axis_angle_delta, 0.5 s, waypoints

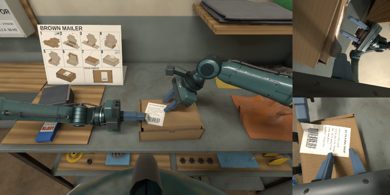R 471 -80 105, 6 50 -86, 99 5 10, 36. L 405 16 116, 4 -100 -7, 18 -6 98, 0. Base. Head 0 46. Camera 110 0 514, 70 0 -72, 0 -100 0

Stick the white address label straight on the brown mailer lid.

right position: 0.0 0.0 0.0
left position: 0.6 -0.7 -0.7; rotation: 0.85 -0.13 -0.52 34.2; gripper: 1.2
base: 0.0 0.0 0.0
head: 0.1 0.0
